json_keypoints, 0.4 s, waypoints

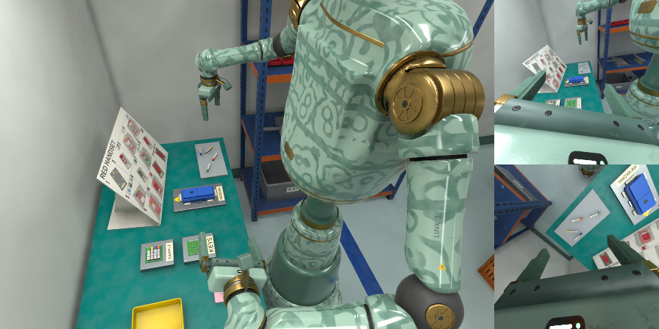R 274 -505 1066, 0 -1 -100, 54 84 -1, 110. L 345 179 1148, -1 -99 -16, -93 7 -36, 110. Base. Camera 411 575 1748, -19 -71 -67, -97 25 2
{"right": {"points": [274.9, -504.2, 1186.0, 239.6, -559.8, 1066.5, 309.3, -450.1, 1065.6]}, "left": {"points": [345.7, 297.2, 1167.4, 284.3, 183.1, 1124.8, 405.2, 174.5, 1171.8]}, "base": [0.0, 0.0, 0.000]}

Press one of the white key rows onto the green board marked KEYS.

{"right": {"points": [275.4, -503.9, 1180.8, 240.1, -559.6, 1061.3, 309.7, -449.9, 1060.3]}, "left": {"points": [346.0, 297.3, 1163.1, 284.6, 183.2, 1120.4, 405.5, 174.6, 1167.4]}}
